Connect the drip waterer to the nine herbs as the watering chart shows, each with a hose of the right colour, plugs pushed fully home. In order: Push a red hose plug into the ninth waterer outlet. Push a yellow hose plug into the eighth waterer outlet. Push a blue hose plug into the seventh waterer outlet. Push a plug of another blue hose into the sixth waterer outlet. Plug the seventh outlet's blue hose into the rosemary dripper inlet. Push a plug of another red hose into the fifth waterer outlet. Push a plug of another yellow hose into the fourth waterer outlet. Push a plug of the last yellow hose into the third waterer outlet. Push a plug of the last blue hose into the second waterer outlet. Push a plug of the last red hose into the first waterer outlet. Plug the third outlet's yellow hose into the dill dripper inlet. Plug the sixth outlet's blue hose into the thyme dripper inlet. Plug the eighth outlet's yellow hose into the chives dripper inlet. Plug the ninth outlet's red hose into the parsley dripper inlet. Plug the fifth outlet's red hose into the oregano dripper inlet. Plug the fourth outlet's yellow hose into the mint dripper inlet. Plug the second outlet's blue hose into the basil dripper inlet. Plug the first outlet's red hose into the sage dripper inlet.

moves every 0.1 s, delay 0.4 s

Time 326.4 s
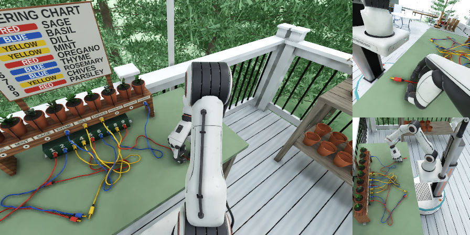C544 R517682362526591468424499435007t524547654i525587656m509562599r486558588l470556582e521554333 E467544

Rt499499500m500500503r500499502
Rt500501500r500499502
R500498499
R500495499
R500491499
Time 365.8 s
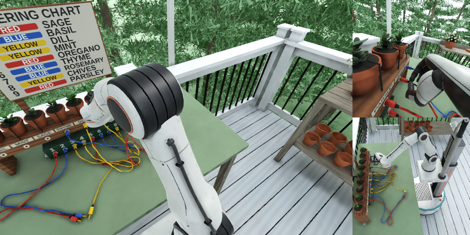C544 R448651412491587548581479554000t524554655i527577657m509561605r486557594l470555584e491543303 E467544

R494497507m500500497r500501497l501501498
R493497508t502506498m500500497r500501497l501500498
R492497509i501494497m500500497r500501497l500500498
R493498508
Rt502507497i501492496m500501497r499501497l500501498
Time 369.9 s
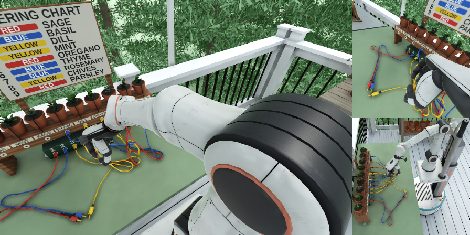C544 R427645334491595471417509555010t524544654i525589657m509562605r486557594l470555584e525534271 E467544

R493540481494479505500
R496539488495485503500
R499523494497493502500
hold
R502499499499500501500
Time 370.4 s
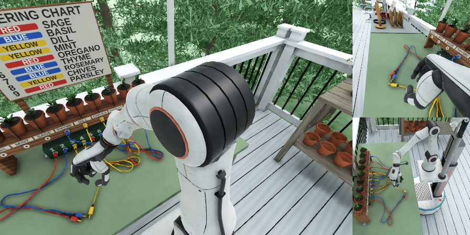C544 R422662318500592460400503507010t524544654i525589657m509562605r486557594l470555584e508535289 E467544

hold
hold
R499505489
R498510478
R498512473
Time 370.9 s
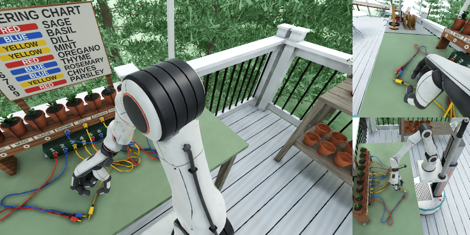C544 R421672314504590456400501493010t524544654i525589657m509562605r486557594l470555584e499539299 E467544

R498511475
R499512484
R501512495
R501510500
R501506501
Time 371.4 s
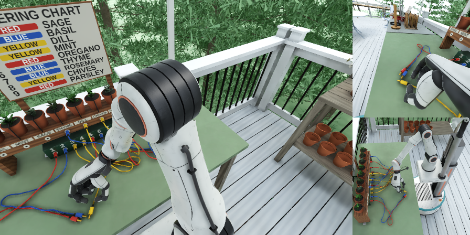C544 R421676308504590456400501493010t524544654i525589657m509562605r486557594l470555584e497539298 E467544

R501503500
hold
R501500500
hold
Rt500503500i500497500
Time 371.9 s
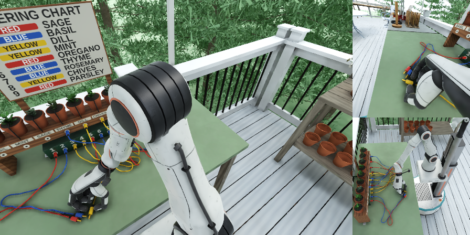C544 R420682303504590456400501493010t524544654i525589657m509562605r486557594l470555584e494541300 E467544

Rt500505500i500495500
R501501499
Ri501495500
Rt499502500i500495500
hold
Rt499503500i500495500
Rt500499500i500499500
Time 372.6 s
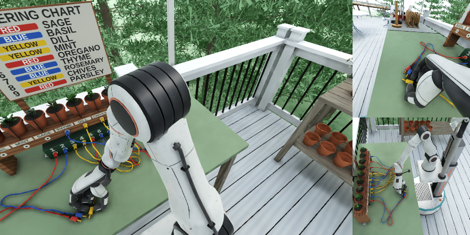C544 R420683303503590456400500493005t525547654i525586656m509562605r486557594l470555584e494541300 E467544

Rt500501499i500498499m500500498r500500499l500500499
R501501500t500502499m500499495r500500496l501500496
Rl501501496
Rt500503500i501497499m500500495r500500496l501501496
Rm500500495r500500496l501501496
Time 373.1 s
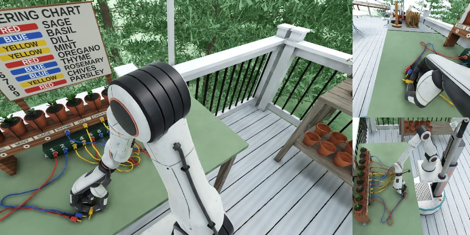C544 R420683303503590456400500493000t525550654i526581657m509562605r486557594l470555584e494541300 E467544

hold
Rt500503499i500497499m500500496r500501496l500501497
hold
R500500500t500505498i501495498m500501497r500501497l500501498
R501496500t501512495i502488494m500502499r499502499l500501500
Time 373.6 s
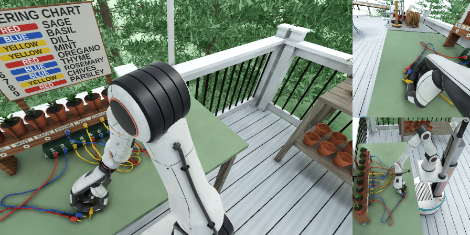C544 R420683303503590456400500493000t525550654i526580656m509561599r486557589l470556579e494541300 E467544

R501491500t502520490i504482489r499502499
R501487500t502517492i503485491m500501498r500502498l500501498
R501484500501502500500t501512495i502489494m500501496r500501496l500501497
R501478501502511498500t501509496i502492496l500501497
R501472502504521496500t502511495i502491495r499502498
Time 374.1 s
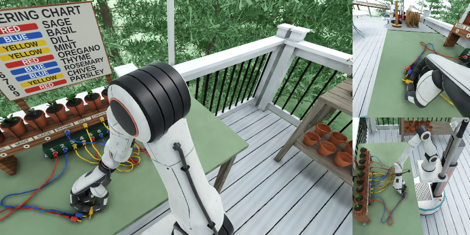C544 R420683303504590456400501493000t525550654i526579656m509562593r486558584l470558575e494541300 E467544

R500470505505525496500t502513494i502488494
R499472508505524496500t502517492i502485492
R499476509504520496500t502519490i503483490
R499480508503516496500t503521489i504481489
R498482508503515497500i504480488
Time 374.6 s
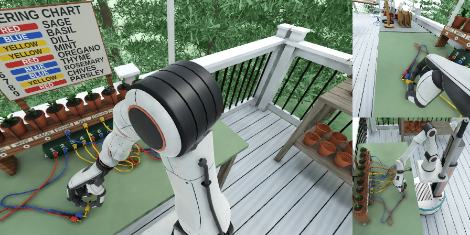C544 R420672304499591459401504510000t525551654i527579656m509564589r486560580l469560572e506535288 E467544

R498484508502515497500t503523488i502479487
R499485507502513498500t504523488i504479488
R499486506502512498500
R499487505501511498500
R498487506501511498500
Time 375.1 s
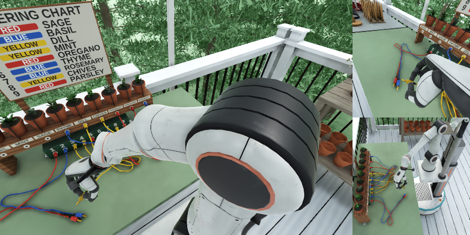C544 R419661308492594466411508544000t525552654i527578656m509564589r485561579l469560572e523533274 E467544

R498487507501512498500
R498486508501513498500
R499486508501513498500
R499486509501513498500
R497485512501517498500
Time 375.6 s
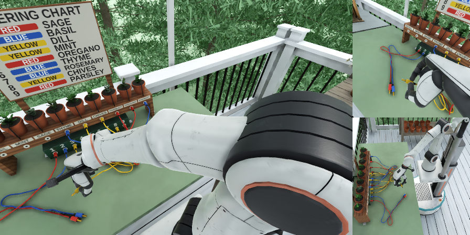C544 R417653312487595471425510565000t525552654i526578656m509564589r485561579l469560572e531534271 E467544

R496484516501520498500
R494486521502522499500
R493490525503525500500
R492493528503527500500
R492497529504526501500
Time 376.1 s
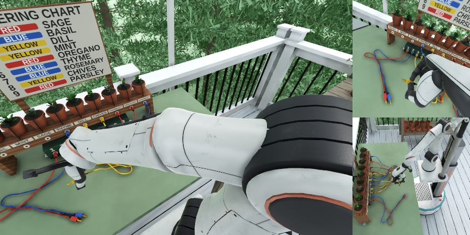C544 R416645317482596477448511585000t525552654i526578656m509564589r485561579l469560572e534534270 E467544

R492499529505526501500
R492501528505526502500
R492501528506526502500
R492501527507526501500
R491501527508526501500
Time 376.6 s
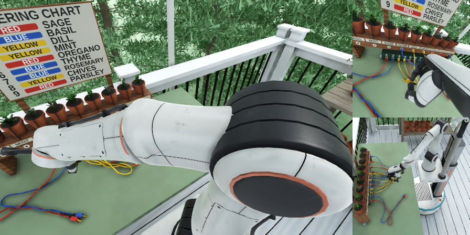C544 R411639332473596492492507599000t525552654i526578656m509564589r485561579l469560572e525533274 E467544

R491502528509526501500
R491502528510526500500
R491502528510526499500
R491502528510525498500
R491502528510525497500
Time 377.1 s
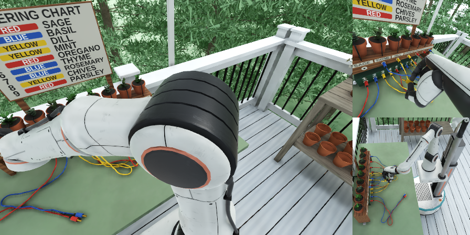C544 R405639349471594517540496591000t525552654i526578656m509564589r485561579l469560572e505535280 E467544

R494502521507519498500
R498503509503508499500
hold
R502500499501500500500
Rt504519490i503483491m500501499r500501499
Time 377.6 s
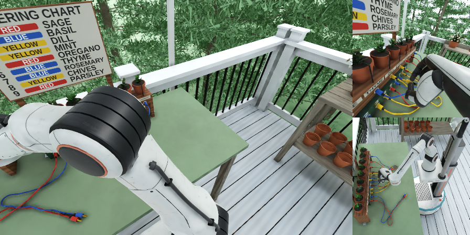C544 R401639365487589544578481560000t525552654i526578656m509564589r485561579l469560572e477546288 E467544

Rt503515492i502487493m500501497r500501498l500501498
R502499500t502511494i500491495m500501498l500501499
Rr500500499l501500500
R503499500t502511495m500499501
hold
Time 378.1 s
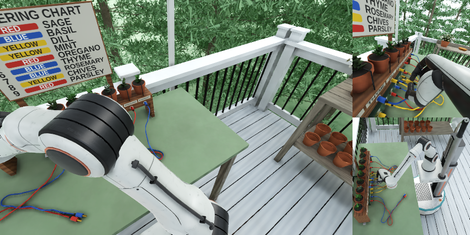C544 R400639368491587548581479554000t525552654i527578656m509564589r485561579l469560572e472549290 E467544

R502499500
hold
hold
Rm500500501r500500501l501499501
B500506500
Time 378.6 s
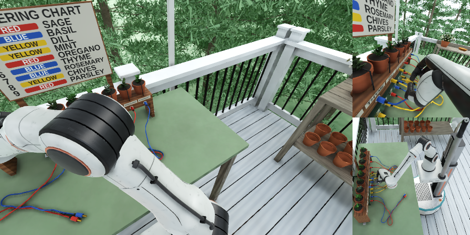C544 R400639368491587548581479554000t526552654i526579657m509564588r486562578l469560571e473549290 E467544

B500518500
B500532500
B500544500
B499553500
B499557500
B500559500
B500558500
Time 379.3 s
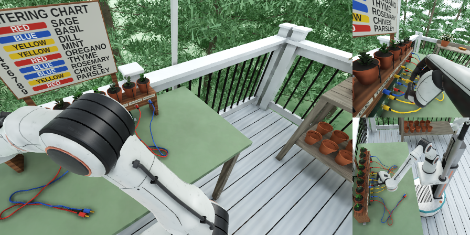C544 R400639368491587548581479554000t526552654i526579657m509564588r486561579l469559572e474549291 E467544

B500554499
B500547499
B500535500
B499523500
hold
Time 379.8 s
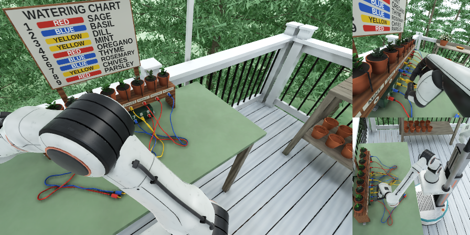C544 R400640368491587548581479554000t526552654i526579657m509564588r486561579l469559572e473549290 E467544

hold
hold
hold
hold
hold
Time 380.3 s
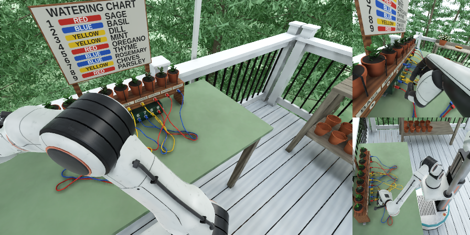C544 R401639368491587548581478554000t526552654i526579657m509564588r486561579l469559572e473549290 E467544

hold
R500511501
R497524504
R493526511
R490519515t502512494i502489494
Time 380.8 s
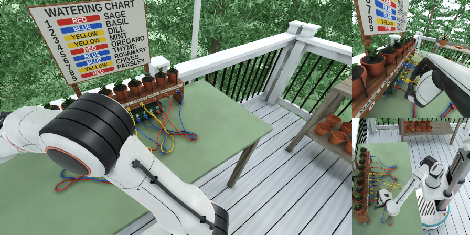C544 R400639368491587548581479554000t526552654i526579657m509564588r486561579l469559572e473549290 E467544

R493510511t502515493i502487493
Rt503517492i503485492
Rt503519490i503483490
Rt502515492i501486492r499500499
Rt501511494i497489494m500501499l500501499
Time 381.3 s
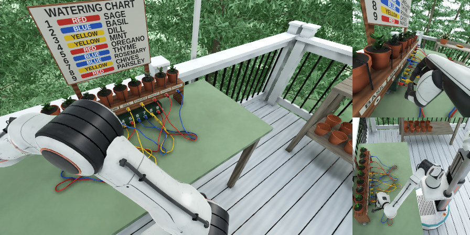C544 R397651373492587548582478554000t526552654i526579657m509564589r486561579l469559572e466554293 E467544

hold
Rt503512494m500500501l501500500
R500499499t503511495i502491495m500499501l501499501
hold
Rt502511495
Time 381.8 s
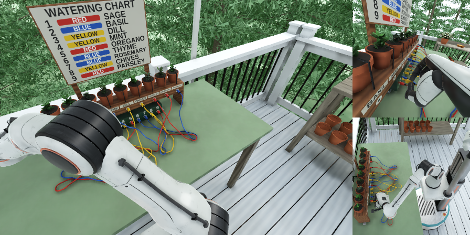C544 R396651373491587548581479554000t525552654i526579657m509565588r485561579l468560571e466555293 E467544

hold
hold
hold
R499498502497500498500
R497497505494501496500
R496498506493502495500
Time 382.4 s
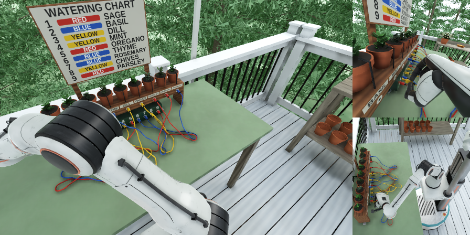C544 R396651373491587548581479554000t526552654i526579657m509564589r485561579l468559572e465555293 E467544

R496499506493502496500
R496499507
R496498508
R497499507
R498499505
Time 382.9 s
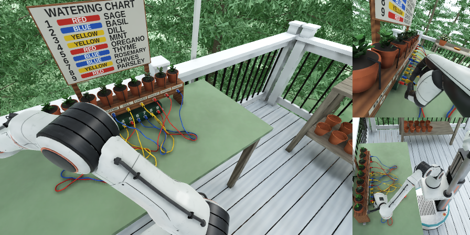C544 R395650374498591540581478554000t526552654i526579657m509564589r485561579l468559572e463558295 E467544

R499498503
R499497503
R499498503
R499498503
R499497503t502512494i502489494
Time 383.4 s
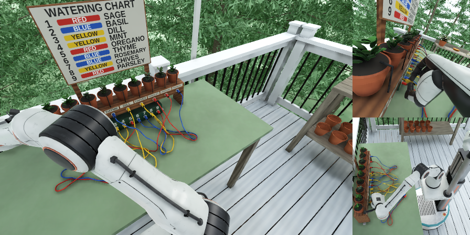C544 R392650378498592538581479554000t526552654i526579657m509564589r485561579l468559572e460561298 E467544

R499497503t502514493i502487493
R498498503t503517491i503484491
R498498503t504519490i504482490
R499498503t504521489i504480488
Rt505523487i505478486
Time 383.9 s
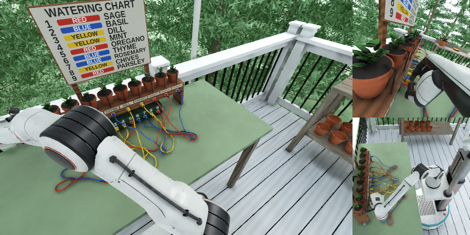C544 R391650379498592539581479554000t525552654i526579657m509564589r485561579l468559572e459562299 E467544

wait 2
Rt502512494i502488494
R501499500t499500500i500499500l500500501
Rt500499500i500501500l500500501
R501499499t500498500i500502500l501500500
R504499495503499501500t501498500i500502500l501500500
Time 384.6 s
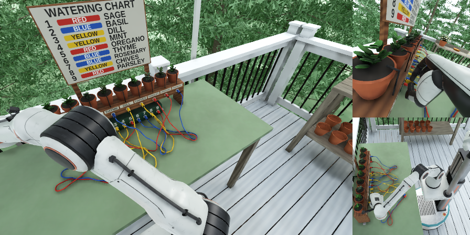C544 R391650380498592539581479554000t525552654i526579657m509564589r485561579l468559572e459563299 E467544

R507500491506498503500t500497500i499503500
R509501490507498505500t500497500i499505499m500499506r500498505l501498503
R509501491506499505500m500499508l501498504
R505500494m500500508r501497510l501498508
R502499498501500500500m500500505r500499506l501499505
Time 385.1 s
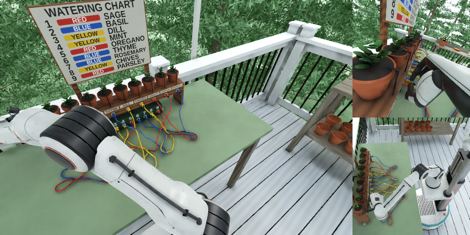C544 R391650380498591540581478554001t524550655i526581657m509564589r485561579l468559572e460562298 E467544

Rr500500505
Rm500500503r500500503l501500502
Rt500503500i500497500m499499507r500499505l501499505
Rt500505500i501495500
Ri501495500
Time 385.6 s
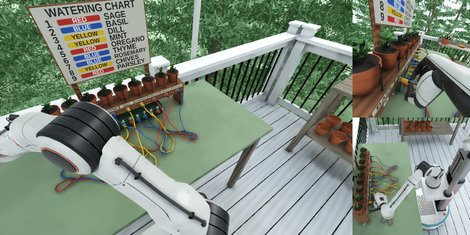C544 R393650377491587548581479555006t524547655i525586657m509563597r486558588l469557579e463557295 E467544

Rt500503500i501495500
Rt500503500i500495500
Rt500503500i500495500
Rt500503500i500494500
Rt500504500
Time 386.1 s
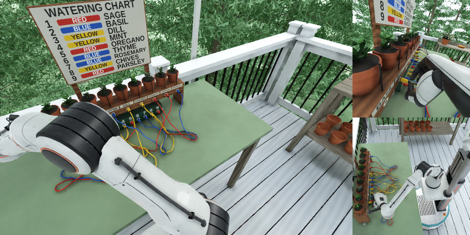C544 R394651377491587548581478554000t524551655i526583657m509561605r486557594l470555585e463557295 E467544

Rt500504500
R500499501t500502498i501496497m500501500r500500499l500500499
R499499503t500504497i501493496m500501497r500500497l500500497
R498498505t501504498m500500496r500500496l501501497
R496497506t502505498m500500496r500500496l501501497
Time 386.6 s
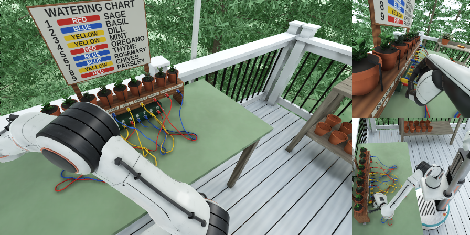C544 R394651377491587548581478554000t524555655i526577658m509561605r486557594l470555585e463557295 E467544

R495497508t502506498i501493497m500500496r500501496l501501497
R493497510t502506497m500500496l500501497
R493497511t502507497i502492496m500500496r500501497l500501497
R493497511
R495499508t502508496i502491495m500501497r500501497l500500498
